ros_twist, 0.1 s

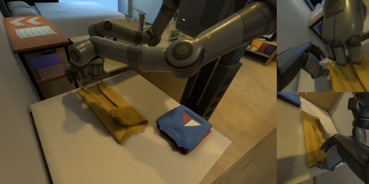R 493 -210 857, 1 1 -100, 44 90 1, 42, tips 17 18 124, 26 76 125, 6 76 125, -15 76 121. L 598 -187 857, 0 0 -100, -39 92 -1, 41, tips 17 -18 124, 26 -75 124, 6 -76 125, -15 -76 121. Base. Camera 615 430 1274, -38 -67 -64, -89 45 6

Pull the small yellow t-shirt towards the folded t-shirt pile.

right_twist: {linear: {x: 0.000, y: -0.001, z: -0.088}, angular: {x: 0.00, y: 0.00, z: 0.00}}
right_gripper: {position: 0.042}
right_thumb: {thumb_x: 0.000, thumb_y: 0.000, thumb_z: 0.000}
right_index: {index_x: 0.000, index_y: 0.000, index_z: 0.000}
right_middle: {middle_x: 0.000, middle_y: 0.000, middle_z: 0.000}
right_ring: {ring_x: 0.000, ring_y: 0.000, ring_z: 0.000}
left_twist: {linear: {x: 0.000, y: -0.002, z: -0.087}, angular: {x: 0.00, y: 0.00, z: 0.00}}
left_gripper: {position: 0.041}
left_thumb: {thumb_x: 0.000, thumb_y: 0.000, thumb_z: 0.000}
left_index: {index_x: 0.000, index_y: 0.000, index_z: 0.000}
left_middle: {middle_x: 0.000, middle_y: 0.000, middle_z: 0.000}
left_ring: {ring_x: 0.000, ring_y: 0.000, ring_z: 0.000}
cmd_vel: {linear: {x: 0.000, y: 0.000}, angular: {z: 0.00}}
